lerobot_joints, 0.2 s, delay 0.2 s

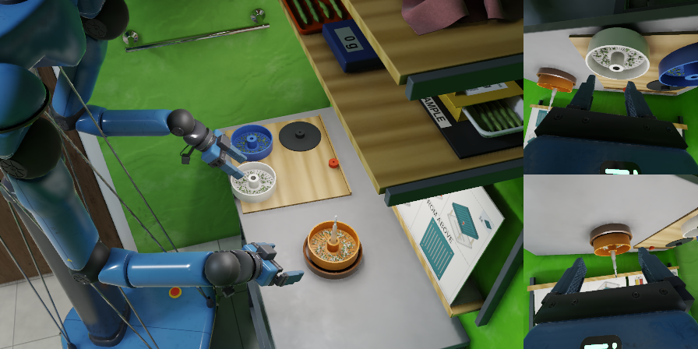R joints 4 -4 111 38 -75 -51, 519 -118 135, 52 55 -66, -73 68 0, 94. L joints 0 -37 131 -1 -52 2, 361 219 102, 67 2 -74, -3 100 0, 54. Torso joints 728. Base. Camera 599 -849 1258, -11 67 -74, 99 12 -4
{"right_j1.pos": 4.4, "right_j2.pos": -4.1, "right_j3.pos": 110.5, "right_j4.pos": 37.7, "right_j5.pos": -74.6, "right_j6.pos": -51.2, "right_grip.pos": 100, "left_j1.pos": -0.3, "left_j2.pos": -36.8, "left_j3.pos": 131.4, "left_j4.pos": -1.5, "left_j5.pos": -52.5, "left_j6.pos": 2.2, "left_grip.pos": 57, "t1.pos": 728.2, "forward.pos": 0.0, "left.pos": 0.0, "turn_left.pos": 0.0}

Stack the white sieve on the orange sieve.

{"right_j1.pos": 4.5, "right_j2.pos": -4.2, "right_j3.pos": 110.6, "right_j4.pos": 37.7, "right_j5.pos": -74.6, "right_j6.pos": -51.2, "right_grip.pos": 100, "left_j1.pos": 2.6, "left_j2.pos": -35.8, "left_j3.pos": 126.9, "left_j4.pos": 0.1, "left_j5.pos": -49.0, "left_j6.pos": -0.1, "left_grip.pos": 57, "t1.pos": 728.2, "forward.pos": 0.0, "left.pos": -0.1, "turn_left.pos": 0.0}
